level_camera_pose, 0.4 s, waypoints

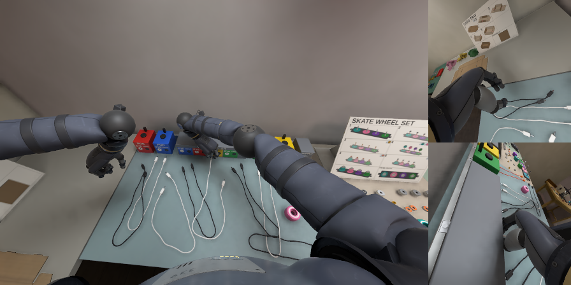R -18 593 429, 2 100 2, 89 -1 -45, 3, tips 8 44 122, 25 60 127, 5 64 127, -10 43 56, -22 41 51. L -343 434 257, -1 100 6, 96 0 29, 24, tips 15 -27 124, 23 -66 125, 6 -67 125, -10 -40 66, -21 -39 60. Base. Head -7 50. Camera 641, 0 76 65, 100 0 0
R495648357502600502589499455003t500500500i500500500m500500500r500500500l500500500 L414608314499600506596500529024t500500500i500500500m500500500r500500500l500500500 B500500500 E500500

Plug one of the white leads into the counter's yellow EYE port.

R496648362502600502588500453000t509511496i497486495m501485495l501500500 L414608314499600506596500529025r499500500l500501500
